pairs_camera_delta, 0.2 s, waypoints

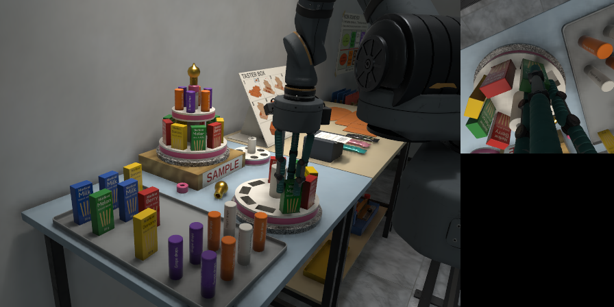R 132 73 810, -5 94 34, -25 32 -91, 26. Base. Camera 447, 4 -94 -34

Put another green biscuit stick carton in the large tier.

position x=+0 y=+4 z=+1 rotation rx=+0.0 ry=+0.0 rz=+0.1 grip=+10 | base forward=+0 left=+0 turn_left=+0.0
